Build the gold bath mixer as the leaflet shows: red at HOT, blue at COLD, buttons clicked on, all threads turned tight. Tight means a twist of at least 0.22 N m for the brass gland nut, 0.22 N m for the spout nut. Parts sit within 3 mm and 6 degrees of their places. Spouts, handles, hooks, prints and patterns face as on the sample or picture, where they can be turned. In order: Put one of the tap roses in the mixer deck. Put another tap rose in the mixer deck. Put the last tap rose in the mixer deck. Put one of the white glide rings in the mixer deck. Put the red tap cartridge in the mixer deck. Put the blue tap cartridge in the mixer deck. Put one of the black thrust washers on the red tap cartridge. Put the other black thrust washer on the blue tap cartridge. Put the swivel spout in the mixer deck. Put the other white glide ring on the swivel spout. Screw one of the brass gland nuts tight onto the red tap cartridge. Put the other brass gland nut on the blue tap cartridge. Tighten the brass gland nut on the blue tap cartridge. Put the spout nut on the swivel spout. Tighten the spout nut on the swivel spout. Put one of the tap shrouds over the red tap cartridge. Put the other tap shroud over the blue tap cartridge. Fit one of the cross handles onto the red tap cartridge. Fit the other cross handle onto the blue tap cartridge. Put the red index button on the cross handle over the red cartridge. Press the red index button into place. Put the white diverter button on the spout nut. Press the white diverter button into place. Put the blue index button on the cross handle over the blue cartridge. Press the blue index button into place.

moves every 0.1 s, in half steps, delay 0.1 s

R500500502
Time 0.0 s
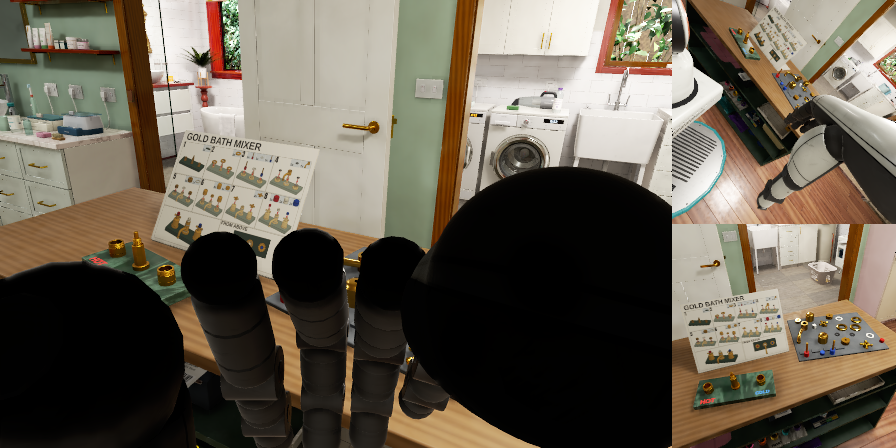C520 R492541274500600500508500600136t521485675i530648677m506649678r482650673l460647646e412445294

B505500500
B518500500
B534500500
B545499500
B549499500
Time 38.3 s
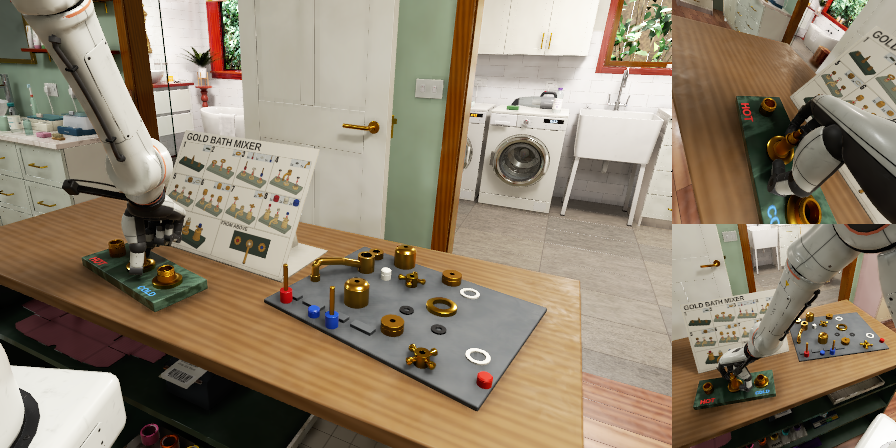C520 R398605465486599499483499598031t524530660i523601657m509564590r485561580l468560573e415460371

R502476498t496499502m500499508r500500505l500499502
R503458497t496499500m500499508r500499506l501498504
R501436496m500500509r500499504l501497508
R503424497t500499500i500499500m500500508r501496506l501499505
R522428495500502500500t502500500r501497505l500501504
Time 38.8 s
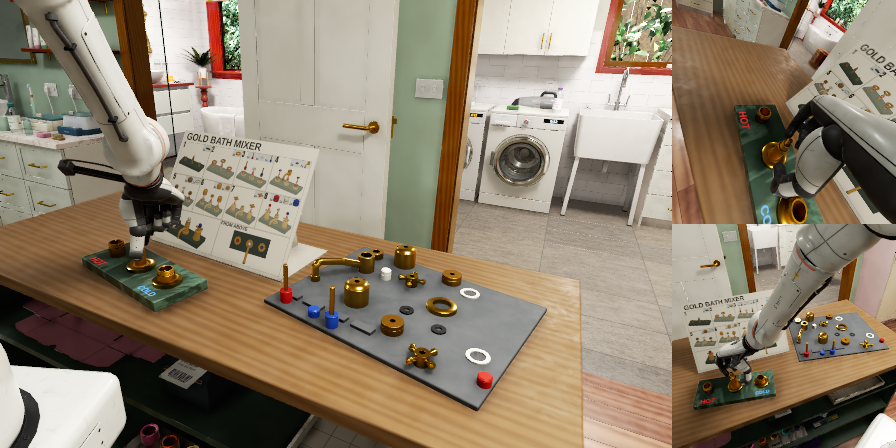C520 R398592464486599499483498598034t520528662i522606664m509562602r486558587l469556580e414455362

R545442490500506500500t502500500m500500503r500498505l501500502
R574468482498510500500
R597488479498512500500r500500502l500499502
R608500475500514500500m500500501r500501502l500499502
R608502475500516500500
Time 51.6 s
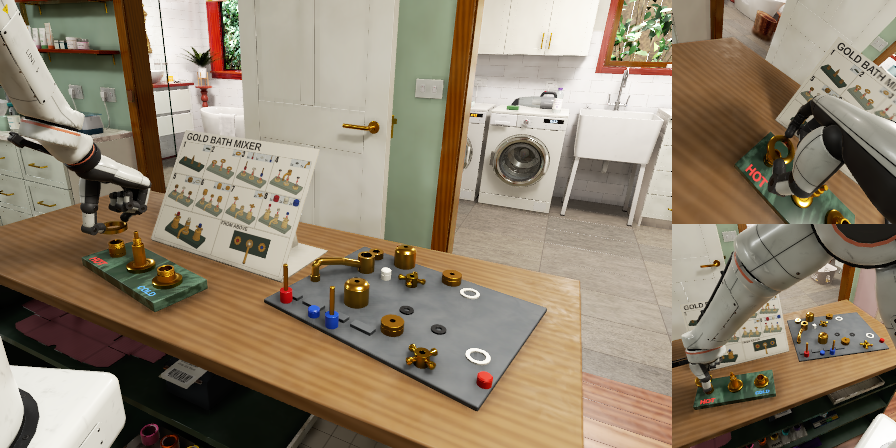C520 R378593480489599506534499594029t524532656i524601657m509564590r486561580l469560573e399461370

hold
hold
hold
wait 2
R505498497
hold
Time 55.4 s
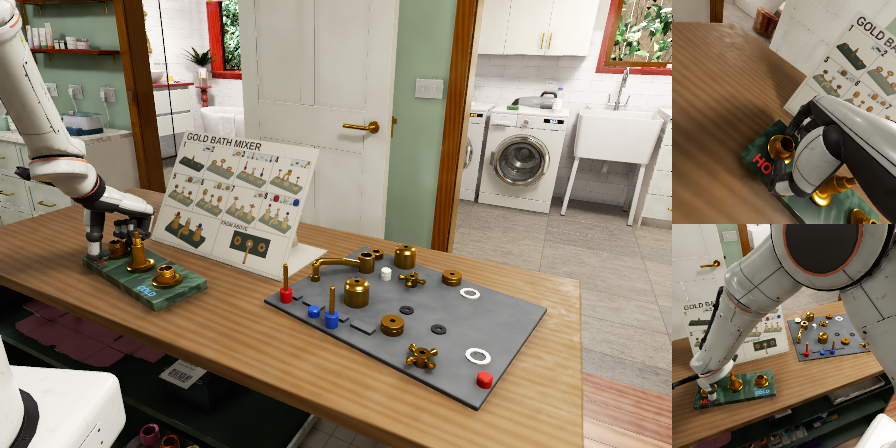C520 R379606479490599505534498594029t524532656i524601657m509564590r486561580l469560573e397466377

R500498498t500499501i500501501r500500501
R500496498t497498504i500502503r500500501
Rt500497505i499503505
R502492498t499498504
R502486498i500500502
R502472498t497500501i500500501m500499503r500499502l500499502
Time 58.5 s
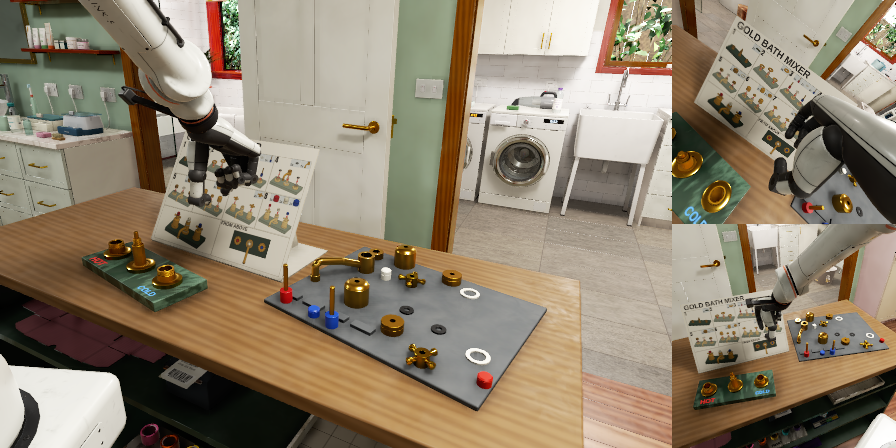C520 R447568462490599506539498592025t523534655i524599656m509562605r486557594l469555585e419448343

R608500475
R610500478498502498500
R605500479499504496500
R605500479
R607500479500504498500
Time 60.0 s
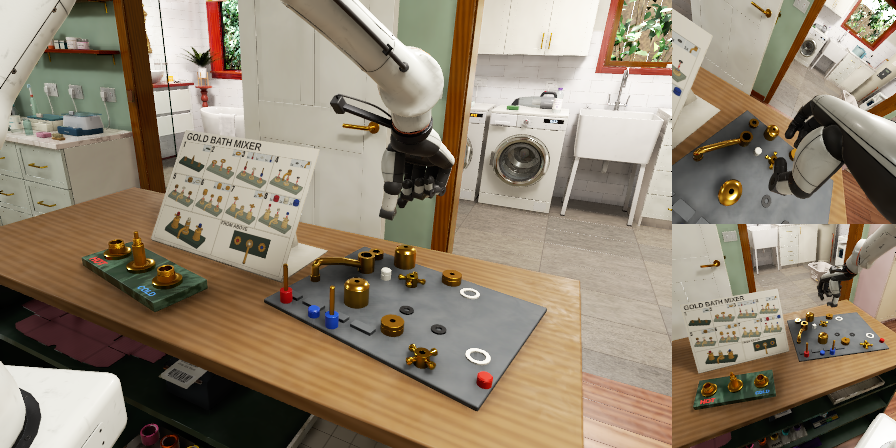C520 R536569450491599507547498588025t523534655i524599656m509562605r486557594l469555585e456465356

R602518492500504498500
R596532493
R590548492501504496500
R579564495
R564580496
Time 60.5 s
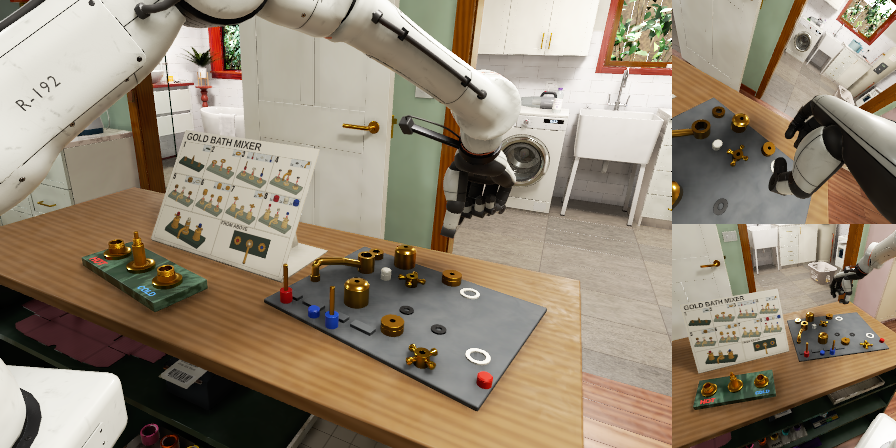C520 R563580448491599506549499587025t523534655i524599656m509562605r486557594l469555585e474483360

R548590497502502498500
R531596497
R516590500
R506576501
R500556500
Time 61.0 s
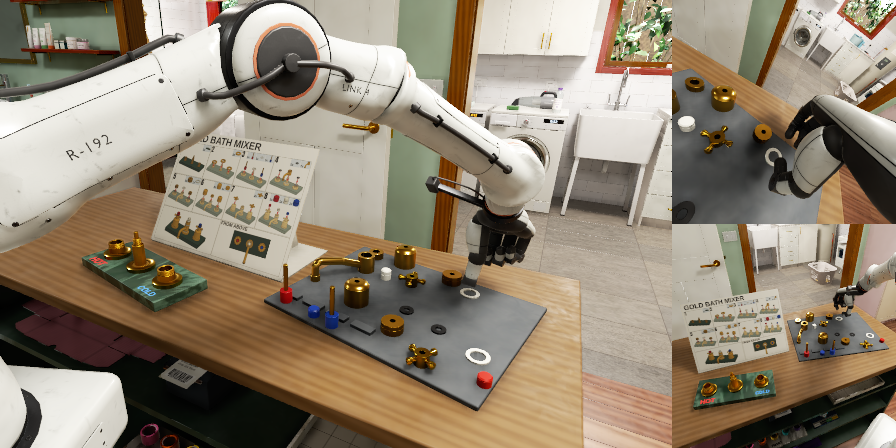C520 R571605447491599507549499587025t523534655i524599656m509562605r486557594l469555585e483501363

R498524502
R498506500
hold
R496498499500500498500
hold
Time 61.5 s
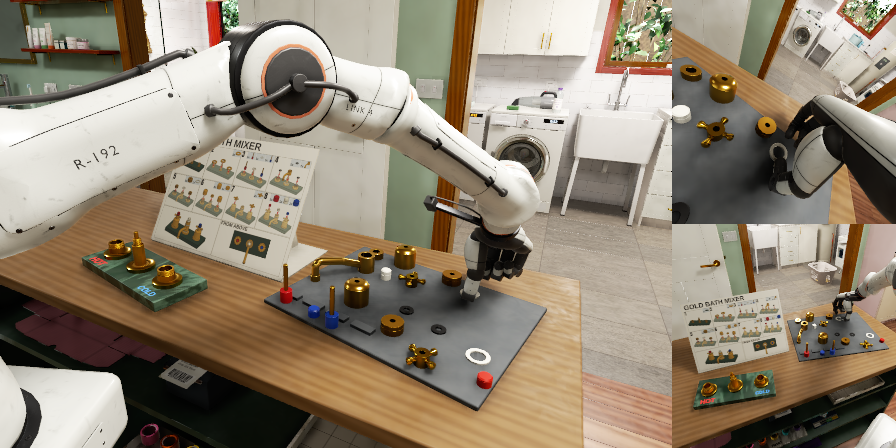C520 R571608448492599507549498587025t523534655i524599656m509562605r486557594l469555585e483502364

hold
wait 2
R496496499
R494496499
hold
hold
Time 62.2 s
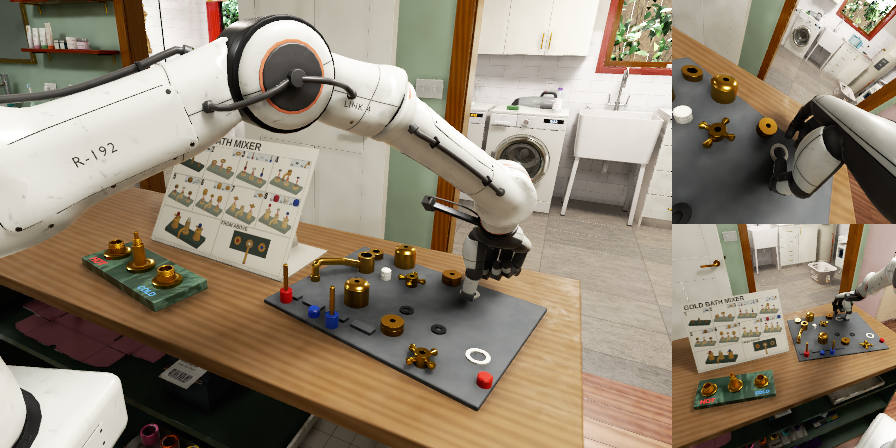C520 R571608448492599507549498587025t523534655i524599656m509562605r486557594l469555585e483501364

hold
R497500497
R495504493
R495506493
R497506495
R498506498
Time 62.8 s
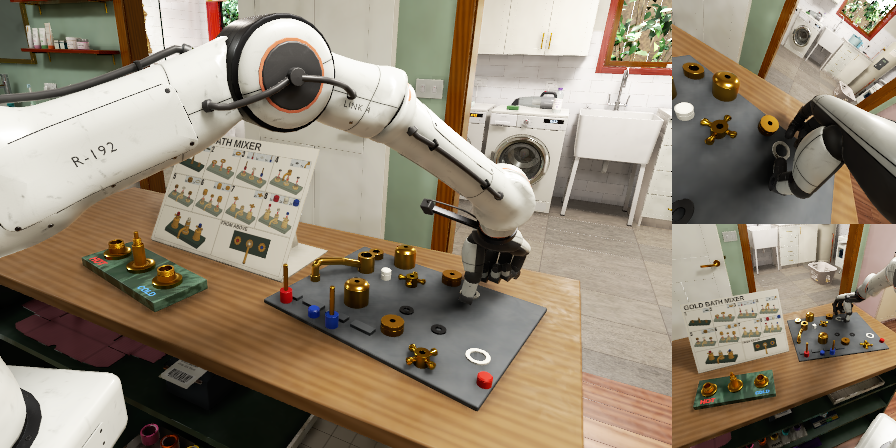C520 R570610447492599507549498587025t523534655i524599656m509562605r486557594l469555585e483501364

R498506498
R498506498
R498506498
R498506498
R498496500
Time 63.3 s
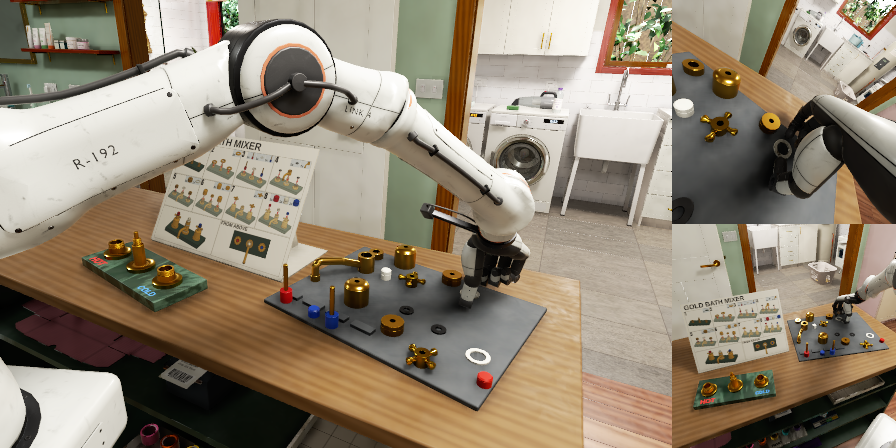C520 R570611447492599507550498587024t524535654i524599656m509562605r486557594l469555585e484502364

R498496500
hold
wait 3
Rt501506500i501496500
R498500498t501507500i501495500
Ri501495500
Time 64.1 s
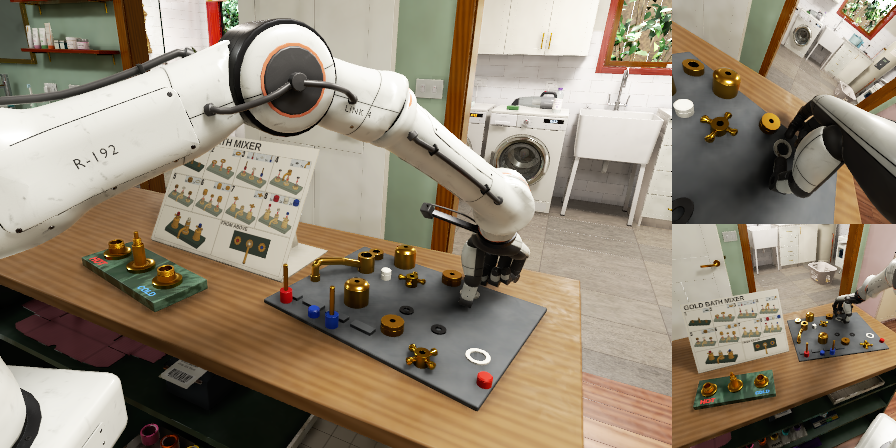C520 R570611447492599507549498587018t524539655i524595656m509562605r486557594l469555585e484502364

Rt500502500i500495500
Ri500495500
Rt499497500i500499500
Rt500500499i501498498m500500497r500500498l501501498
Rt500502499i500497498m500499495r500500496l501501496
Rt500501500r500500496
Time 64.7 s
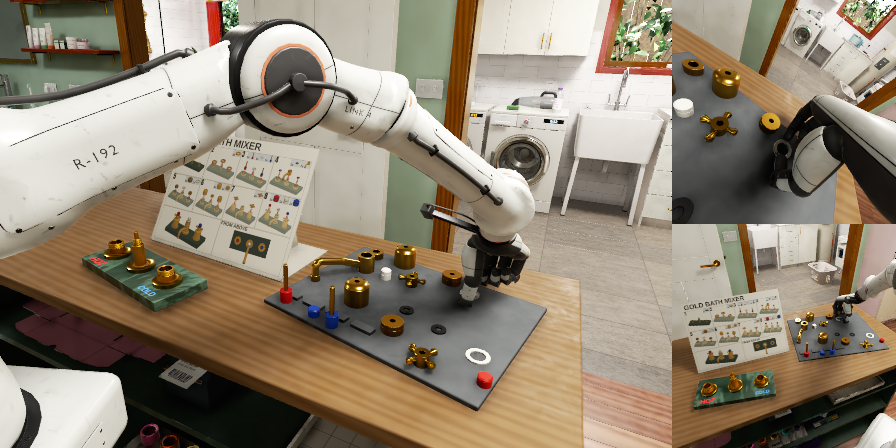C520 R570611447492599507549498587016t524539654i525592656m509562603r486557592l470556583e484502364

Rt501504499i501495499m500500495r500500496l501501496
Rm500500495r500500496l501501497
Rt500504499m500500496r500501496l501501497
Rm500500496r500501496l500501497
Rm500500496r500501496l500501497
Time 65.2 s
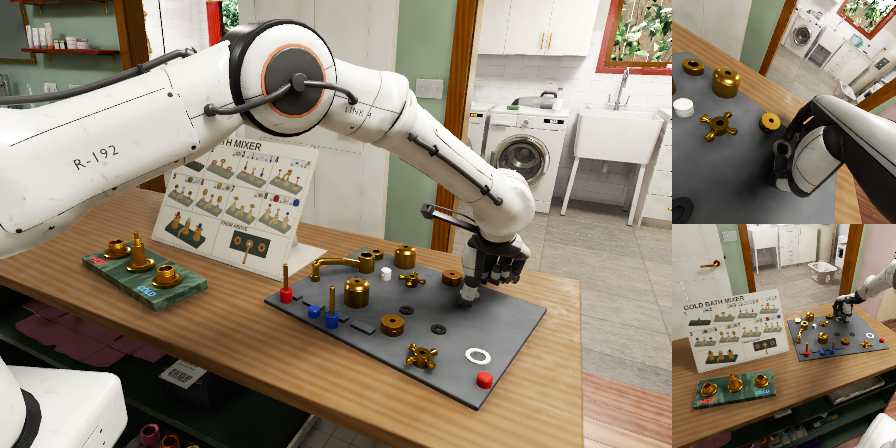C520 R570611447492599507549498587016t524539654i525592656m509561595r486558586l470558578e484502364

hold
R498496500m500501497r500501497l500501497
R498490500
R496474499m500502498r499502498l500501498
R494454499
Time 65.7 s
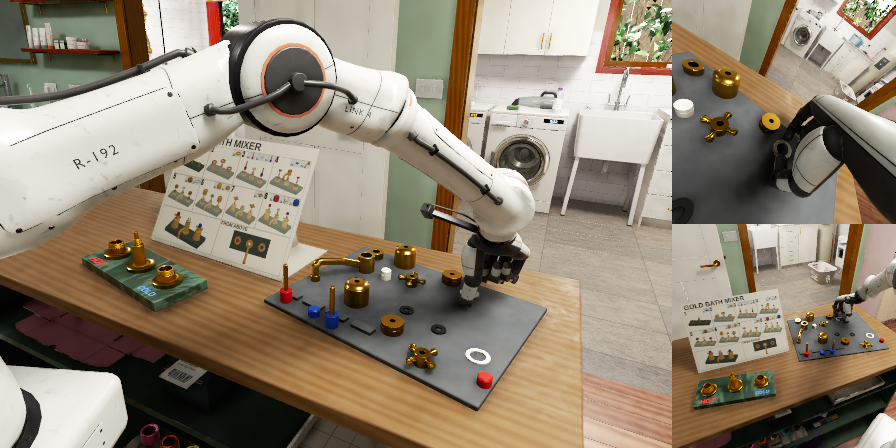C520 R570610447492599507549498587016t524539654i525592657m509562590r486559581l469559573e483501364

R484434496r499502499
R472420498t500502499i500497499m500500501r500501501l501499501
R447416498500496500500m500500504r500500503l501498503
R424426499500492502500m500499504r500499503
R406442499500490502500t500503499
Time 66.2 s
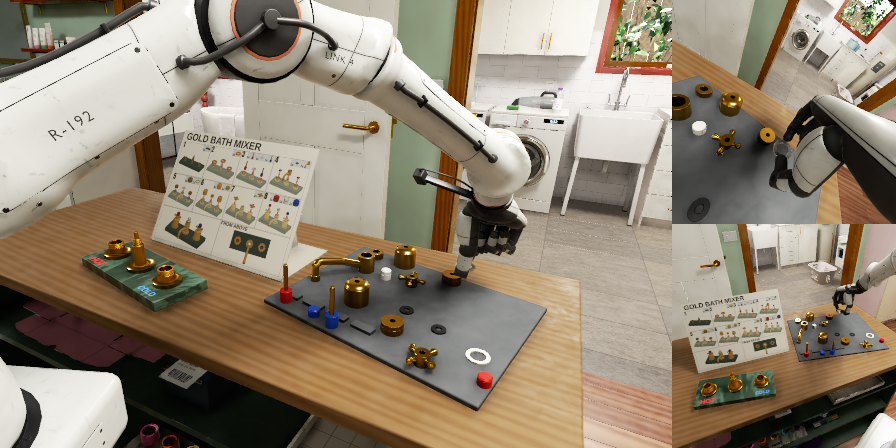C520 R562592447493599508548497588017t524539654i524591657m509563592r486560582l469558575e474483360

R398460497500490502500t500504499
R392474498500488502500i500496499m500501499r500501499l500501499
R387482499499486504500t500505499i501495498m500501497r500501498l500501498
R385492499499486504500m500501497r500501497
R387496499499486504500m500501497l500501498
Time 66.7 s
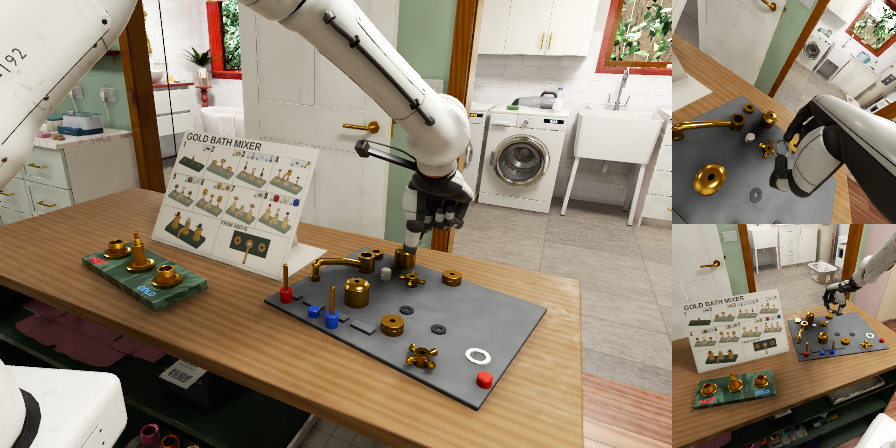C520 R534583446492599507539496592017t524539655i524591657m509563592r486560582l469559574e458466356

R385498501499486504500r500501498
R387498501500486502500
R388500503500484502500
R388500505499484504500
R388498505499484504500
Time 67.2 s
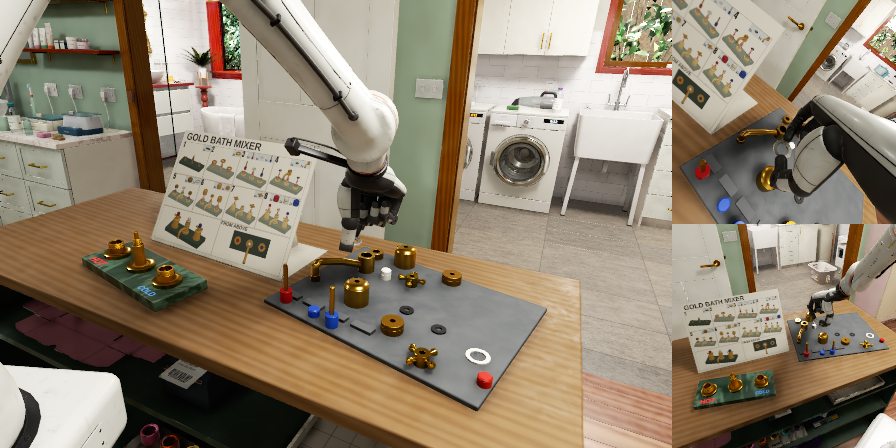C520 R503583447491599506526497596017t524539655i525591657m509564589r486561580l468560572e444457353

R388498507501484504500
R387498511501484504500
R389500512499484504500
R393498513500484502500
R390498516502484502500
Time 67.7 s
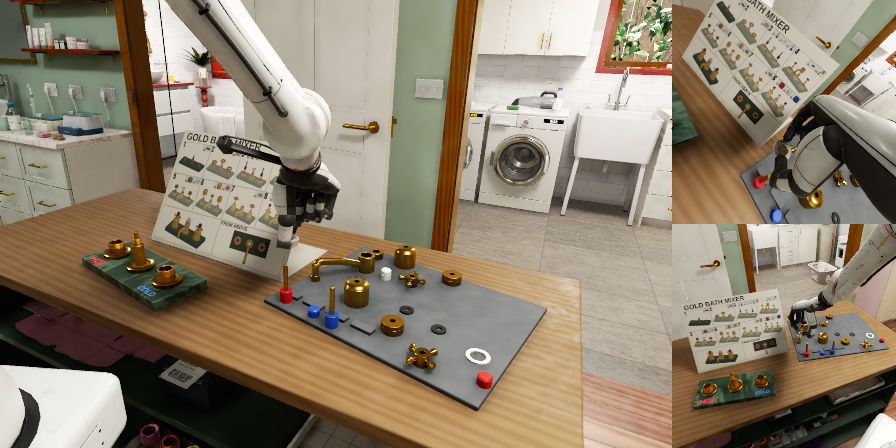C520 R473583449488599504512497599017t524539655i525591657m509564589r486561580l468560572e433453351

R389498518501486504500
R393500519499486504500
R391498520500484502500
R393498521502486502500
R393498521501488504500
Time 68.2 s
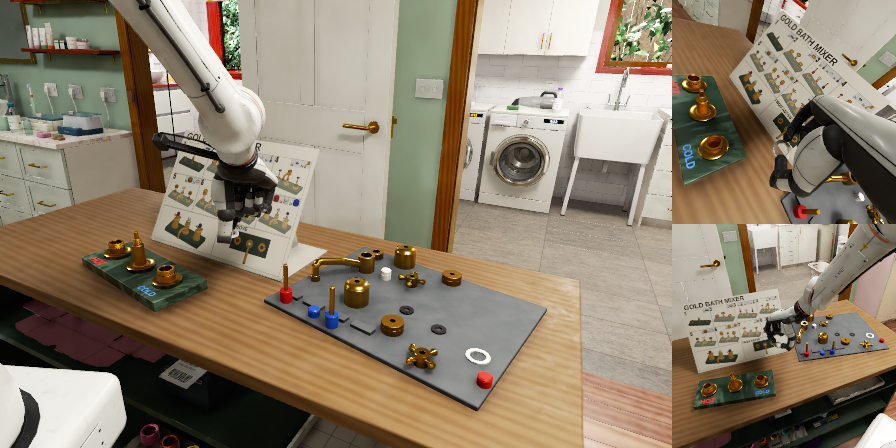C520 R443583455487599502498497600017t524539655i525591657m509564589r486561580l468560572e424451350

R394496523501488504500
R394496523502488502500
R394496523502488502500
R394496523502490502500
R405498521502492502500
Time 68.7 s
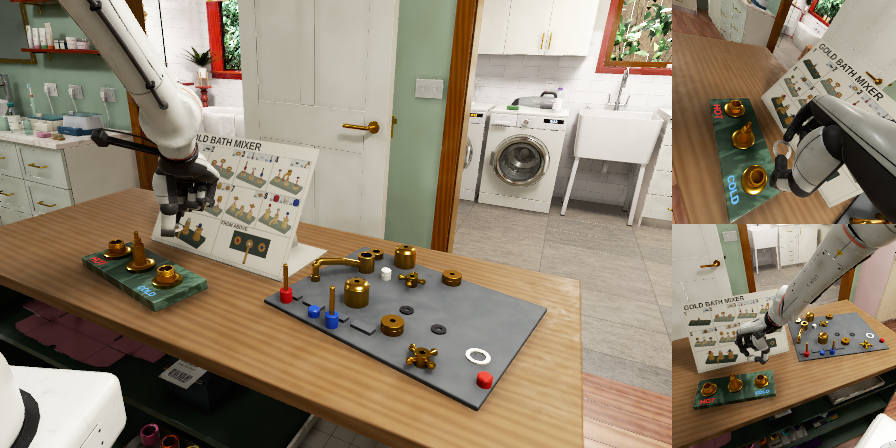C520 R413583461486599501487497599017t524539655i525591657m509564589r486561580l468560572e417451353

R423500515502494502500
R444504510502494502500
R474502506
R493498503
Ri500496499m500499501
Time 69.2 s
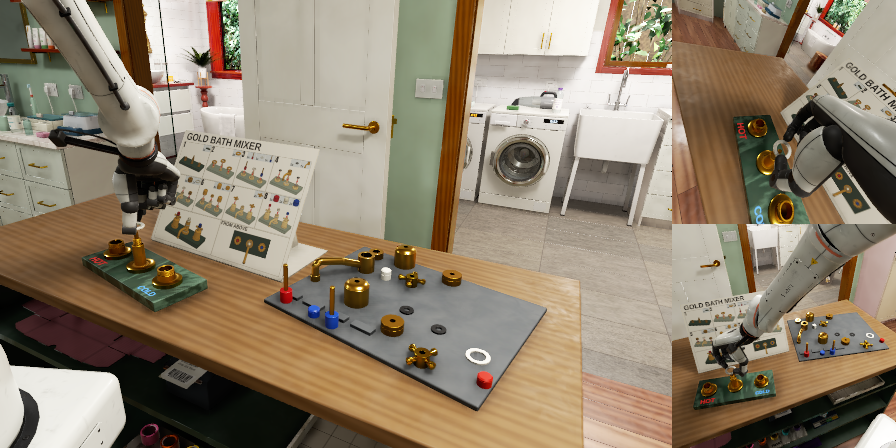C520 R397584464486599500482497598017t524539655i525591657m509564589r486561580l468560572e414452356

Rt500503499i500497499m500499503r500499502l501499502
Rm500499504r500499503l501498503
Rm500499504r500499504l501498504
R504498499m500499503r500499503
hold
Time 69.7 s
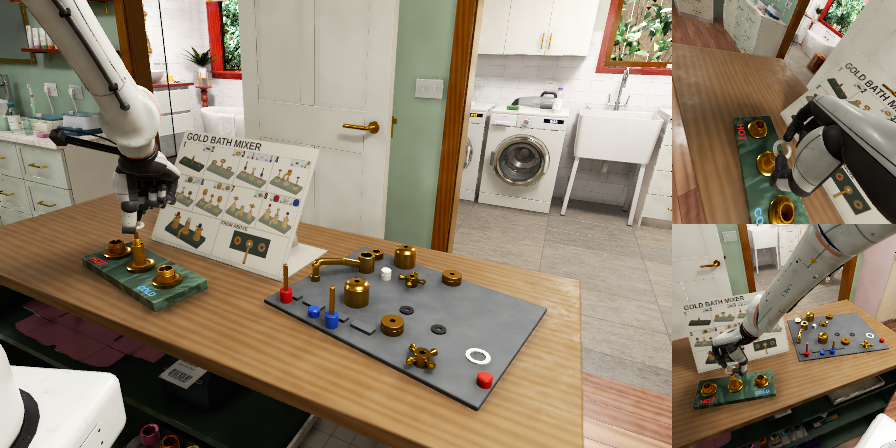C520 R397583464485599501482497598016t524539655i524591657m509563594r486560584l469557576e414452356

hold
R502498498
Rm500500501r500500501l501500501
hold
R500502498500500498500
R498510498499500496500
R498518500499500496500
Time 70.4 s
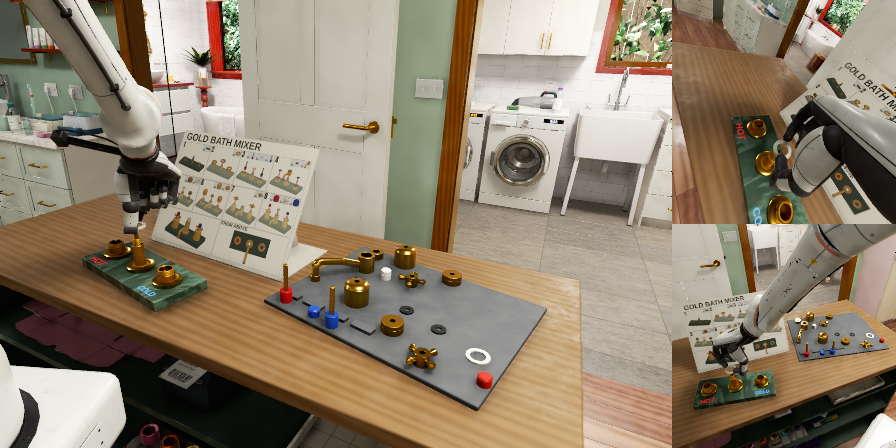C520 R398584464486599500482497598016t524539655i524591657m509562596r486559586l470557578e414452357

R498526500
R500530498
R503526497
R502518498
hold
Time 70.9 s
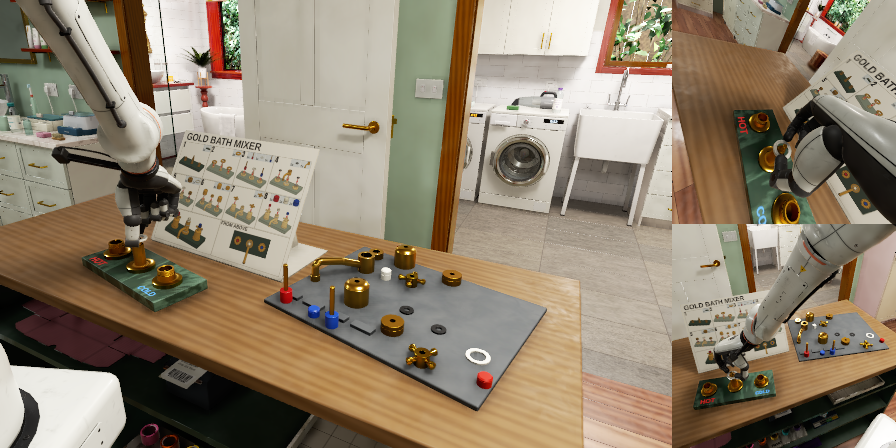C520 R398592465487599500482498598016t524539655i524591657m509562596r486559586l470557578e414455362

R500498498
hold
hold
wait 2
R500502498
R500508498500500498500
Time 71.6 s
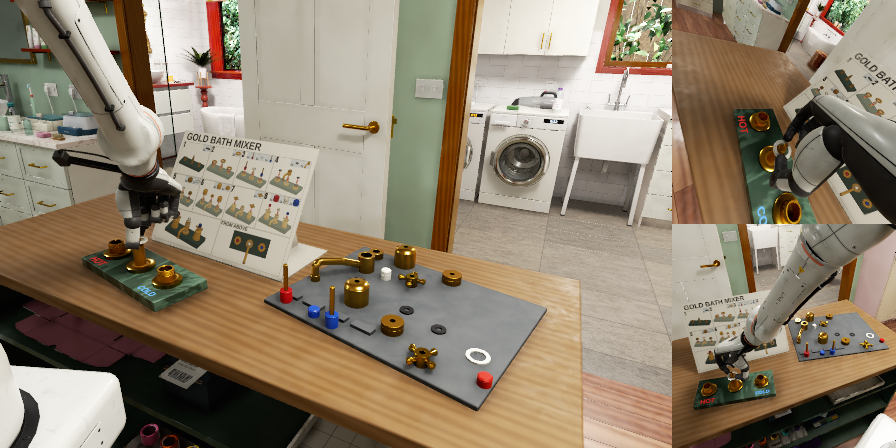C520 R398592465487599500482497598016t524539655i524591657m509562596r486559586l470557578e414455362

R498510498
R500510498
R502508498
R502508498
R500508498
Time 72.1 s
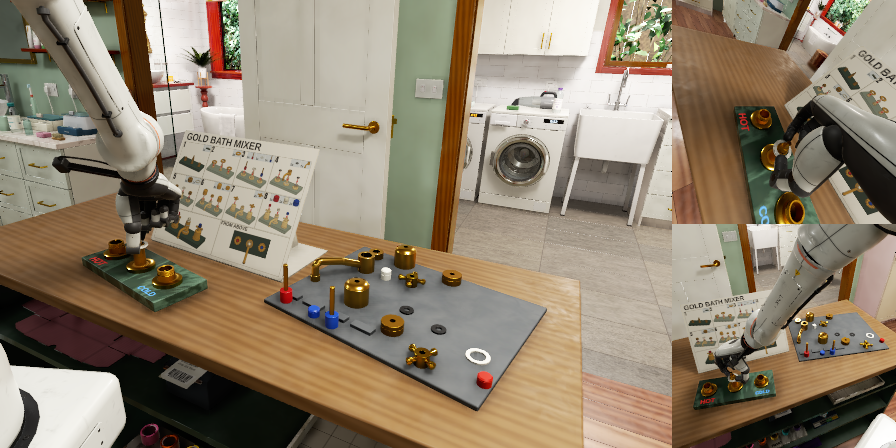C520 R398595465488599500482498598016t524539655i524591657m509562596r486559586l470557578e414456364

R500510498
R500510498
R500508498
R500508498
R500508498
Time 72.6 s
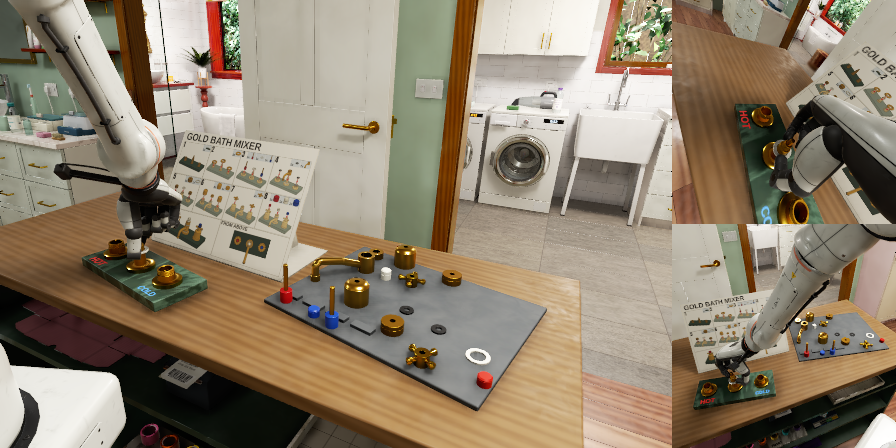C520 R398598465488599500482498598016t524539655i524591657m509562596r486559586l470557578e414457366

R500508498
R500508498
R500510498
R500510498
R502508498
